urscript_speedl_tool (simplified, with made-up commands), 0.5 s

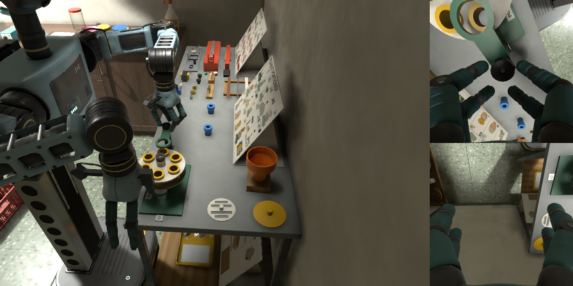R -162 484 360, 0 100 0, 6 0 100, 112, tips 19 -66 131, 19 66 131, -19 66 131, -19 -66 131. L -148 567 785, 0 100 0, -82 0 57, 34, tips 19 26 130, 19 -24 131, -19 -17 128, -19 17 128. Base. Camera 1631, 0 64 77, 100 0 0

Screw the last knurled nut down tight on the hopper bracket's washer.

right: speedl(in_tool([0.000, -0.001, 0.000, 0.00, 0.00, 0.00]), a=5)
right: rq_move(0)
right: set_thumb([0.000, 0.000, 0.000])
right: set_index([0.000, 0.000, 0.000])
right: set_middle([0.000, 0.000, 0.000])
right: set_ring([0.000, 0.000, 0.000])
left: speedl(in_tool([-0.008, 0.009, -0.002, 0.00, 0.00, -0.47]), a=5)
left: rq_move(177)
left: set_thumb([-0.001, -0.008, 0.002])
left: set_index([0.000, 0.000, 0.000])
left: set_middle([0.000, -0.006, 0.002])
left: set_ring([0.000, 0.004, 0.003])
set_base([0.000, 0.000, 0.000])
